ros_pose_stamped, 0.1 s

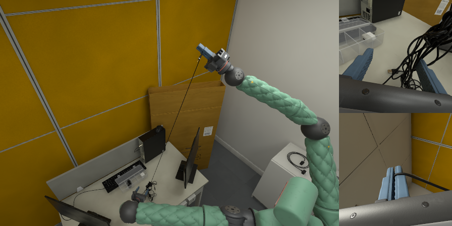R 466 506 1401, 14 82 56, 49 43 -76, 2. L 457 869 124, 95 -14 -29, -14 -99 2, 77. Camera -384 524 1702, 77 11 -63, 14 -99 1
right_pose: {position: {x: 0.4659, y: 0.5056, z: 1.4008}, orientation: {x: -0.468, y: -0.057, z: -0.258, w: 0.844}}
right_gripper: {position: 0.0022}
left_pose: {position: {x: 0.4572, y: 0.8688, z: 0.1239}, orientation: {x: 0.802, y: -0.051, z: 0.592, w: 0.050}}
left_gripper: {position: 0.0775}

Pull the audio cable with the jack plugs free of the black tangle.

right_pose: {position: {x: 0.4656, y: 0.5004, z: 1.4084}, orientation: {x: -0.466, y: -0.060, z: -0.261, w: 0.843}}
right_gripper: {position: 0.0000}
left_pose: {position: {x: 0.4579, y: 0.8697, z: 0.1209}, orientation: {x: 0.806, y: -0.055, z: 0.588, w: 0.041}}
left_gripper: {position: 0.0767}
